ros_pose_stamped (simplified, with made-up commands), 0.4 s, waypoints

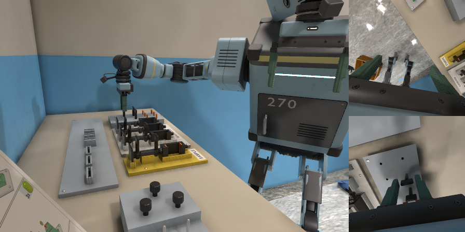R 206 -710 57, 0 0 -100, -64 -77 0, 37. L 432 -4 250, 0 0 -100, 0 -100 0, 110. Base. Camera 969 -13 300, -84 -47 -27, -49 87 2
right_pose: {position: {x: 0.2063, y: -0.7097, z: 0.0566}, orientation: {x: 0.941, y: -0.338, z: 0.003, w: 0.001}}
right_gripper: {position: 0.0368}
left_pose: {position: {x: 0.4321, y: -0.0041, z: 0.2496}, orientation: {x: -1.000, y: 0.000, z: 0.000, w: 0.000}}
left_gripper: {position: 0.1100}
base: {forward: 0.0000, left: 0.0000, turn_left: 0.000}

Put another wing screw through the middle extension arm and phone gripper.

right_pose: {position: {x: 0.2063, y: -0.7097, z: 0.0606}, orientation: {x: 0.941, y: -0.338, z: 0.003, w: 0.001}}
right_gripper: {position: 0.0000}
left_pose: {position: {x: 0.4322, y: -0.0040, z: 0.2496}, orientation: {x: -1.000, y: 0.000, z: 0.000, w: 0.000}}
